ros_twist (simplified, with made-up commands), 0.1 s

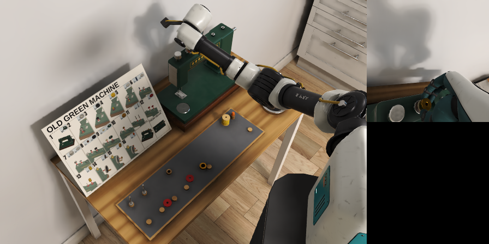R 499 -653 292, 1 0 -100, 32 -95 0, 16, tips 12 30 124, 24 61 125, 6 63 125, -10 41 57, -22 41 52. Base. Camera 261 391 1222, 15 -59 -80, -97 -24 0

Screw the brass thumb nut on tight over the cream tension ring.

twist: {linear: {x: 0.000, y: 0.000, z: 0.000}, angular: {x: 0.00, y: 0.04, z: 0.09}}
gripper: {position: 0.003}
thumb: {thumb_x: -0.034, thumb_y: -0.080, thumb_z: 0.020}
index: {index_x: 0.010, index_y: 0.040, index_z: 0.010}
middle: {middle_x: 0.000, middle_y: 0.045, middle_z: 0.015}
ring: {ring_x: 0.000, ring_y: 0.000, ring_z: 0.000}
little: {little_x: 0.000, little_y: 0.000, little_z: 0.000}
cmd_vel: {linear: {x: 0.000, y: 0.000}, angular: {z: 0.00}}
